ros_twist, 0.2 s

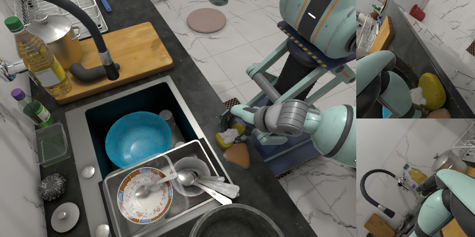R 507 -260 440, 46 89 -6, 89 -46 1, 96, tips 15 -12 123, 21 106 124, 4 106 125, -13 107 122. L 516 199 216, 37 0 -93, 0 100 0, 32, tips 15 -18 125, 21 -67 126, 4 -65 125, -12 -61 122. Camera 783 458 836, -19 -51 -84, -91 41 -5

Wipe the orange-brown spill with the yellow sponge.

right_twist: {linear: {x: 0.000, y: 0.000, z: 0.000}, angular: {x: 0.00, y: 0.00, z: 0.00}}
right_gripper: {position: 0.096}
right_thumb: {thumb_x: 0.000, thumb_y: 0.000, thumb_z: 0.000}
right_index: {index_x: 0.000, index_y: 0.000, index_z: 0.000}
right_middle: {middle_x: 0.000, middle_y: 0.000, middle_z: 0.000}
right_ring: {ring_x: 0.000, ring_y: 0.000, ring_z: 0.000}
left_twist: {linear: {x: 0.001, y: 0.046, z: -0.002}, angular: {x: 0.00, y: 0.00, z: 0.00}}
left_gripper: {position: 0.017}
left_thumb: {thumb_x: 0.000, thumb_y: 0.000, thumb_z: 0.000}
left_index: {index_x: 0.000, index_y: 0.000, index_z: 0.000}
left_middle: {middle_x: 0.000, middle_y: 0.000, middle_z: 0.000}
left_ring: {ring_x: 0.000, ring_y: 0.000, ring_z: 0.000}
